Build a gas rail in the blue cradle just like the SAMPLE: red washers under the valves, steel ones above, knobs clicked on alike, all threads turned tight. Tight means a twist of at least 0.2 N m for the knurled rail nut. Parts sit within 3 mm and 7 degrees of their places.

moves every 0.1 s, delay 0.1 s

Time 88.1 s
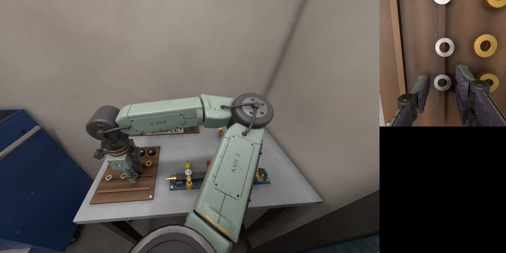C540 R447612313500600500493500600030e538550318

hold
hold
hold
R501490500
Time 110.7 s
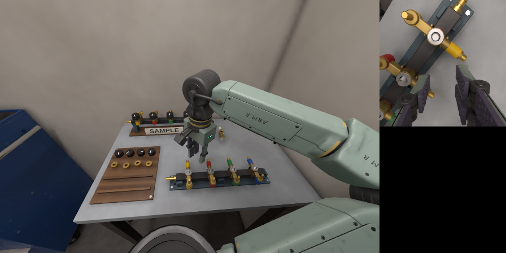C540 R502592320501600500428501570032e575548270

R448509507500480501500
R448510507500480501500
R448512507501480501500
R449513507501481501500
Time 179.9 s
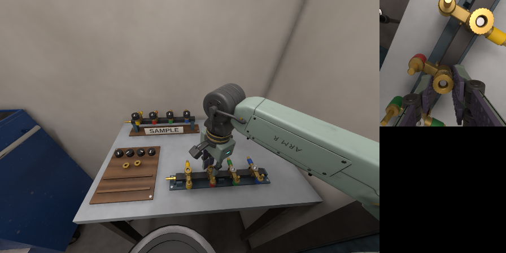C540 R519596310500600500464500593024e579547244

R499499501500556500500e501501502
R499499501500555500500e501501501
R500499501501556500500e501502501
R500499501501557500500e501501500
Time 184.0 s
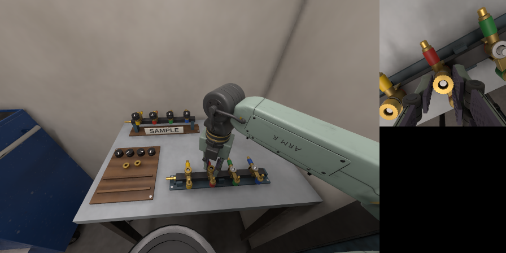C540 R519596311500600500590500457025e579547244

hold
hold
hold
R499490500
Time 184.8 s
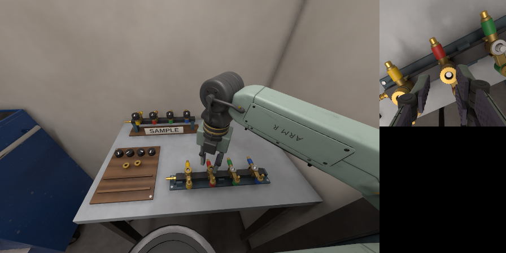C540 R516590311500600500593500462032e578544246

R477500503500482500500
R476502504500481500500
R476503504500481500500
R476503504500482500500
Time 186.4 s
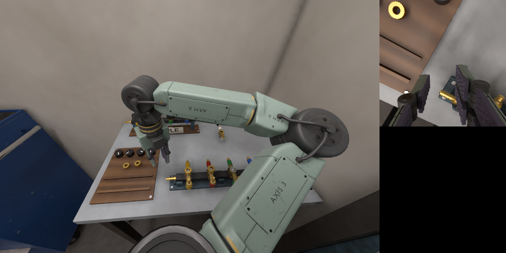C540 R471595318501600500579500561032e558548301

R475506504501482500500
R474505504500482501500
R474505504500481501500
R474505504500481500500
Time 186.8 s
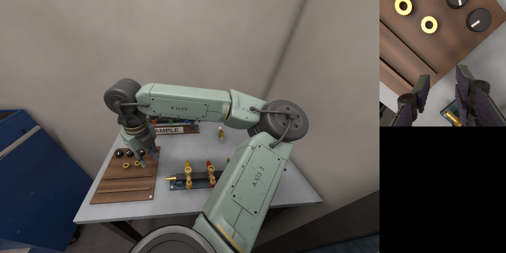C540 R460598320501600500559500581032e548550311

R475505504500482500500
R475505504500482501500
R475505504500481501500
R474506503500481500500e476502515
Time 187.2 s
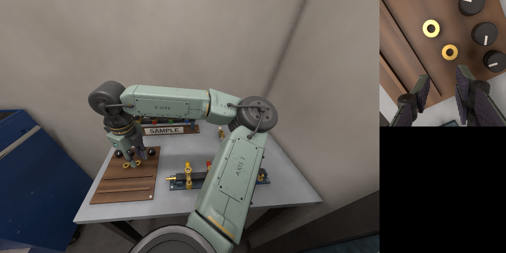C540 R449600321500600500534500594032e538552319

R474506504501482500500e476498512
R475506504501482501500e477500511
R477506503500483501500e478505511
R482511503500487500500
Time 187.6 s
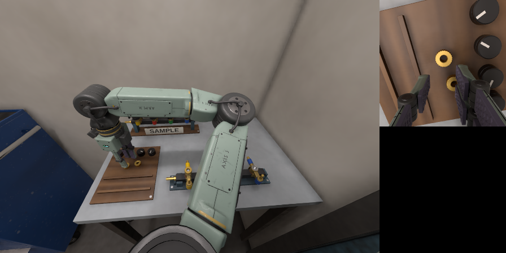C540 R438602323500600500508500600032e527552325

R489514502500493500500
R496510501
hold
hold
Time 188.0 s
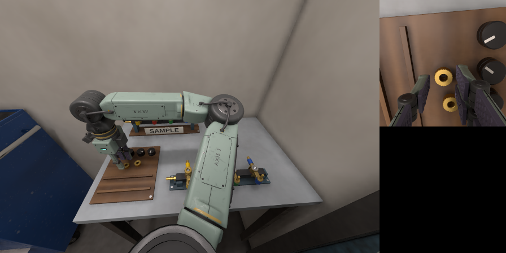C540 R435606323501600500501500600032e524554326

hold
R500506501500495501500
R500512501500491501500
R500515501
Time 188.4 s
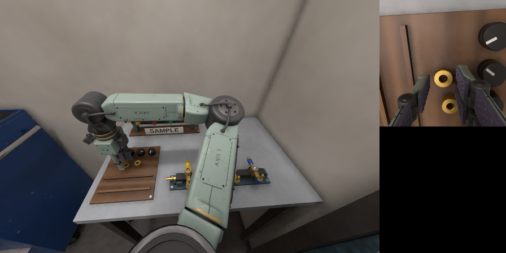C540 R435608324500600500497500600032e525555327

R500514500500498500500
R500508499
hold
R501500500
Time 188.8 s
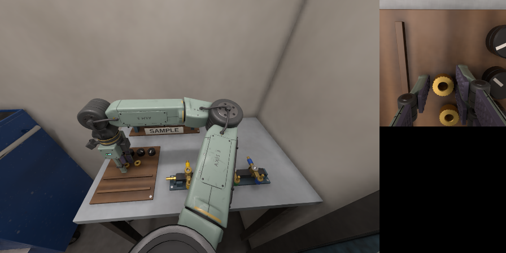C540 R435613324500600500493500600032e525559327

R500500500500500500486
R500500500
hold
hold
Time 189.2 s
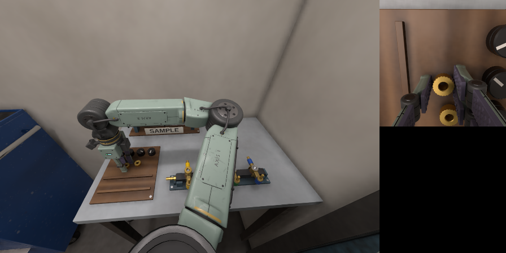C540 R435613324500600500493500600025e525559327

hold
hold
R500500500500500500493
R500500500500500500504
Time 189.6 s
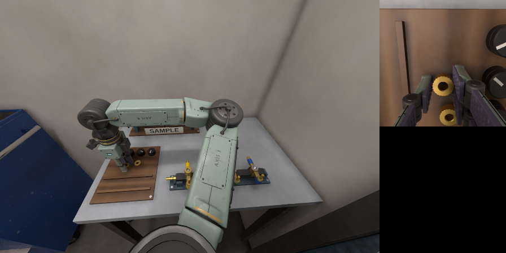C540 R435613324500600500493500600024e525559327

hold
hold
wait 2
R501490500
R504481500500499500500
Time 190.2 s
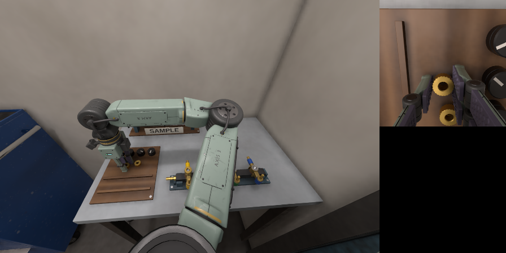C540 R435612324500600500493500600024e526558327

R515477499500494500500
R526479498500489500500
R534484498500485500500
R538488497500482500500
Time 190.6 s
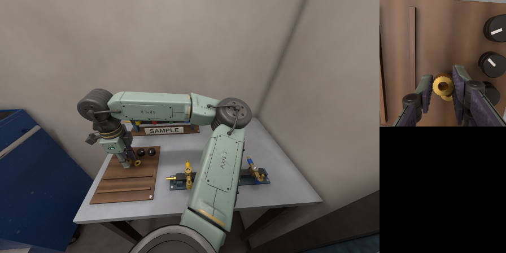C540 R443603323499600501482499598024e535557323

R540490497500481499500e536500479
R539491497500482499500e535494475
R539490496500482499500e535490470
R539490497500481499500e534493469
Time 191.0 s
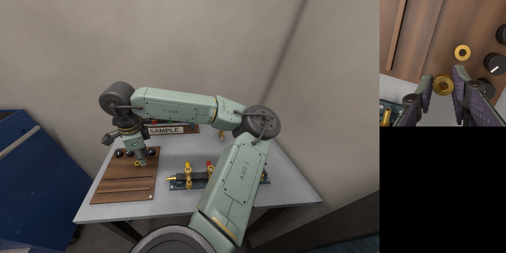C540 R460599322499600501456499590024e551556312

R539490497499481499500e532493467
R539490497499481500500e531498466
R539490497500482500500e529498464
R539491497500482499500e526493461
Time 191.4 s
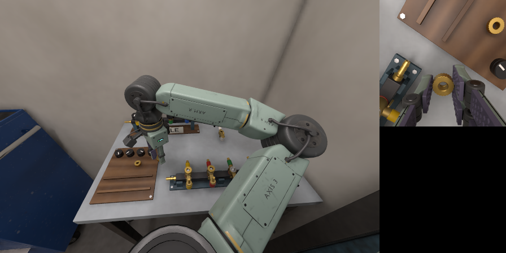C540 R477594320498600500432499574024e565555297

R539492497500481499500e524490457
R539494497500481499500e522494457
R540495497500481499500e520501460
R539497497500482499500e517502461
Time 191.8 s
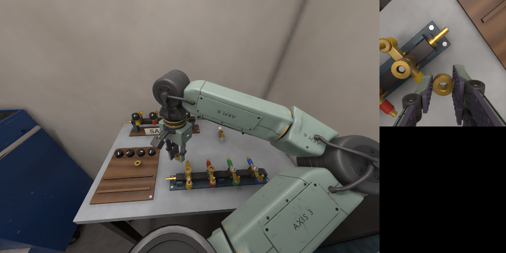C540 R494591319499600500415499552024e575553279

R538498497500482500500e514500459
R539499497500481500500e511497457
R540499497500481499500e508495457
R540500497500481499500e505494459
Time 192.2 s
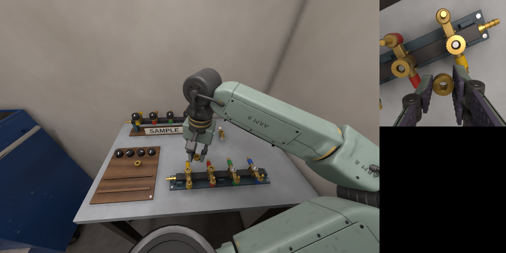C540 R511591318499600500404499527024e580553260

R539500497500481499500e503495461
R538499497500482500500e503503469
R538499497500482499500e504509475
R536500497500483499500e501504476
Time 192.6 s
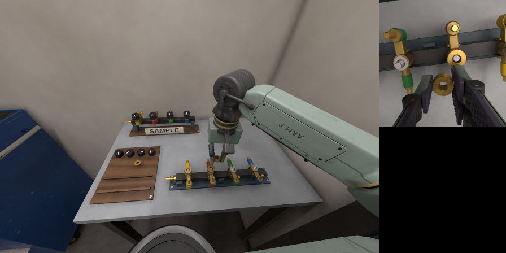C540 R528590316499600500400499500024e582554246

R527504498500487499500e501503480
R515508499500493500500e501506491
R506507500
hold
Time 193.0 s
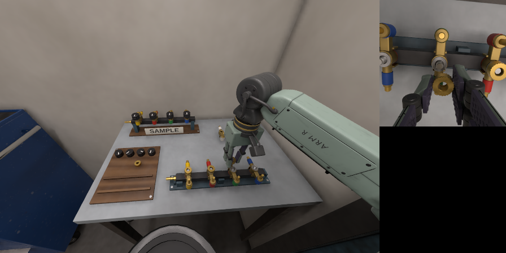C540 R538592316499600500401499484024e582556240

hold
R500499500
hold
R500500500
R500501497
